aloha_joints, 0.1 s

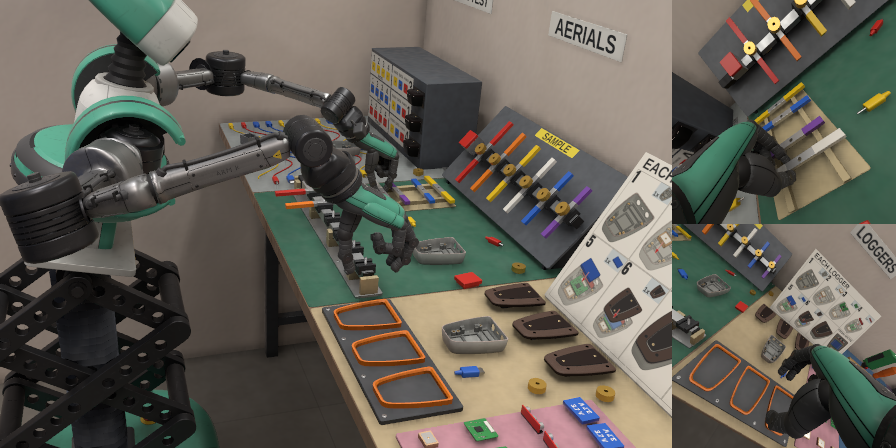R joints 92 117 -61 114 103 -67 -1, 397 -502 172, 0 0 -100, 100 2 0, 51, tips 16 14 124, 24 79 125, 6 80 125, -10 40 66, -21 39 60. L joints 101 39 -91 95 55 -69 63, 634 108 24, 0 0 -100, -100 0 0, 0, tips 15 -36 125, 16 -59 126, 6 -43 74, -10 -40 66, -22 -39 60. Torso joints 157. Base. Camera 64 -1384 670, 27 86 -42, 96 -28 4
[1.769, 0.673, -1.586, 1.659, 0.963, -1.200, 1.104, 0.00, 0.015, -0.036, 0.125, 0.016, -0.059, 0.126, 0.006, -0.043, 0.074, -0.010, -0.040, 0.066, -0.022, -0.039, 0.060, 1.604, 2.034, -1.066, 1.995, 1.796, -1.174, -0.011, 0.53, 0.016, 0.014, 0.124, 0.024, 0.079, 0.125, 0.006, 0.080, 0.125, -0.010, 0.040, 0.066, -0.021, 0.039, 0.060, 0.157, 0.000, 0.000, 0.000]

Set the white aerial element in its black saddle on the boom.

[1.769, 0.673, -1.587, 1.659, 0.964, -1.200, 1.104, 0.00, 0.017, -0.053, 0.118, 0.019, -0.042, 0.119, 0.006, -0.043, 0.072, -0.010, -0.041, 0.063, -0.021, -0.039, 0.057, 1.604, 2.034, -1.066, 1.995, 1.796, -1.174, -0.011, 0.53, 0.016, 0.014, 0.124, 0.024, 0.079, 0.125, 0.006, 0.080, 0.125, -0.010, 0.040, 0.066, -0.022, 0.039, 0.059, 0.157, 0.000, 0.000, 0.000]
